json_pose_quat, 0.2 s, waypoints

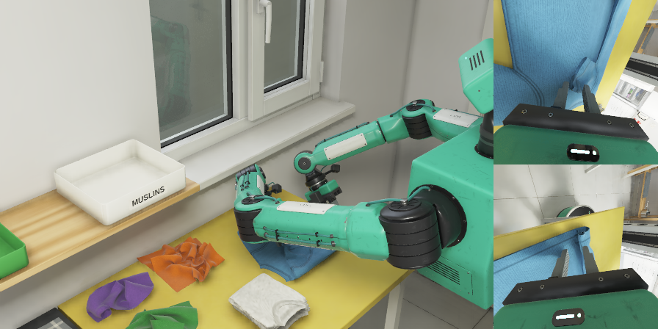R 559 -140 811, -64 -7 -77, -76 -8 64, 28. L 593 67 816, -64 -5 -77, -76 -8 64, 28. Base. Camera -435 1129 1907, 65 -58 -49, -67 -75 0
{"right": {"position": [0.559, -0.140, 0.811], "rotation": [0.255, 0.698, -0.629, -0.229], "gripper": 0.028}, "left": {"position": [0.593, 0.067, 0.816], "rotation": [0.248, 0.698, -0.630, -0.232], "gripper": 0.028}, "base": [0.000, 0.000, 0.000]}

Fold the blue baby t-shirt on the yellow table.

{"right": {"position": [0.571, -0.138, 0.811], "rotation": [0.255, 0.698, -0.629, -0.228]}, "left": {"position": [0.607, 0.069, 0.816], "rotation": [0.247, 0.698, -0.632, -0.227]}}
